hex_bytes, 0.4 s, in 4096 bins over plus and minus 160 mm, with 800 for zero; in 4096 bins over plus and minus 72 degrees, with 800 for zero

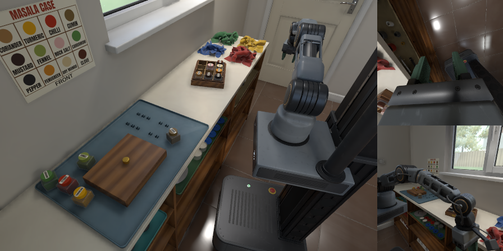R 624 598 1238, 13 97 18, 81 -1 -58, 50. Base. Camera 703, 1 69 72, 100 -2 0

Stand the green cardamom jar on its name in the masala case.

8108138068008008007777A87FF83C
